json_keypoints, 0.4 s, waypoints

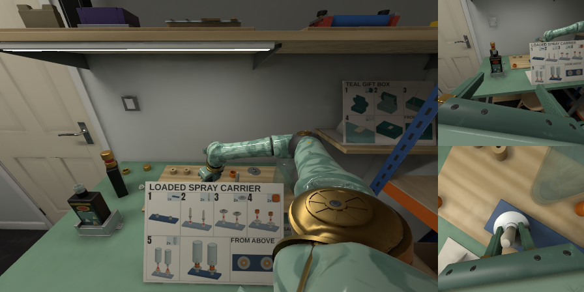R 488 -467 89, 35 -5 -94, -19 -98 -1, 31. L 415 230 287, 48 -85 -22, -87 -42 -25, 110. Base. Head -54 29. Camera 130 -73 575, 52 -71 -48, -81 -59 0
{"right": {"points": [446.9, -461.0, 201.6, 493.1, -442.3, 89.5, 483.6, -492.6, 88.9]}, "left": {"points": [357.3, 332.6, 313.0, 357.9, 202.9, 270.5, 471.1, 258.0, 302.8]}, "base": [0.0, 0.0, 0.000], "head": [-0.936, 0.498]}

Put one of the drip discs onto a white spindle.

{"right": {"points": [446.6, -460.4, 191.9, 492.0, -446.6, 79.7, 484.3, -487.2, 79.2]}, "left": {"points": [357.4, 332.8, 312.8, 358.0, 203.1, 270.3, 471.2, 258.2, 302.7]}}
